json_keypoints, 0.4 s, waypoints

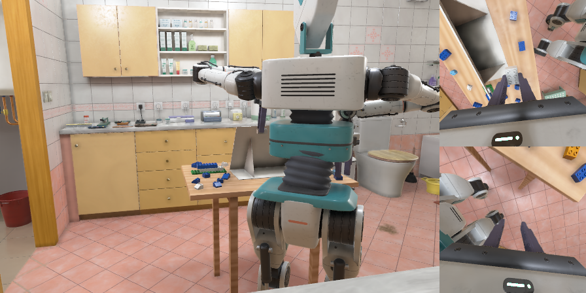R 259 -100 105, 0 0 -100, 83 -56 0, 46. L 343 285 259, -4 8 -100, -87 -49 -1, 30. Base. Camera -1100 -186 475, 88 42 -19, 43 -90 -1
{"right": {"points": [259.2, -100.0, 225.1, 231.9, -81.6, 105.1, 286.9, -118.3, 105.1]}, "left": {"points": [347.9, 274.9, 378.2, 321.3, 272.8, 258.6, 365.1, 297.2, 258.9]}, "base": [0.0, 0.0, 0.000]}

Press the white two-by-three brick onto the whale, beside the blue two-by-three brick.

{"right": {"points": [259.3, -100.0, 224.9, 232.0, -81.7, 104.9, 287.0, -118.4, 105.0]}, "left": {"points": [377.0, 361.0, 441.8, 362.3, 366.6, 322.4, 379.4, 377.0, 322.5]}, "base": [0.1, 0.0, 0.000]}
